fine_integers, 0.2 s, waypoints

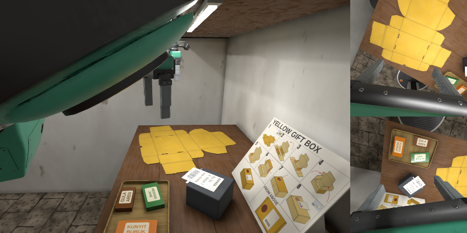R 446 -230 1154, 0 0 -100, 0 100 0, 110. L 683 216 1168, 0 0 -100, 0 -100 0, 110. Base. Camera 296 -665 1277, 40 86 -31, 91 -42 0
44553,-22956,115403,-2,-31396,-19,11000,68288,21563,116794,-31398,-17,32,11000,0,0,0

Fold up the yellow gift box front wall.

44594,-23073,115373,-2,-31395,-39,11000,68332,21459,116798,-31390,-18,36,11000,-60,1401,-82
